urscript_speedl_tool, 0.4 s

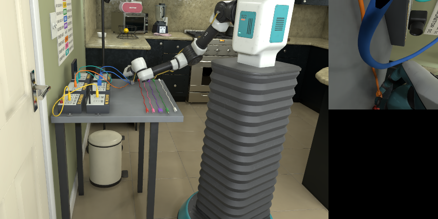R -164 471 1798, 29 62 73, -93 1 37, 0, tips 15 35 124, 16 57 126, 6 44 66, -10 41 58, -21 40 52. Base. Camera 1338, 2 34 94, 100 -6 0

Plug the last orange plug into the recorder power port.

speedl(in_tool([-0.012, 0.000, -0.009, 0.00, 0.00, 0.00]), a=5)
rq_move(254)
set_thumb([0.000, -0.013, 0.005])
set_index([-0.002, 0.012, 0.005])
set_middle([0.000, 0.000, 0.001])
set_ring([0.000, 0.003, 0.002])
set_little([-0.002, 0.002, 0.001])
set_base([0.000, 0.000, 0.000])
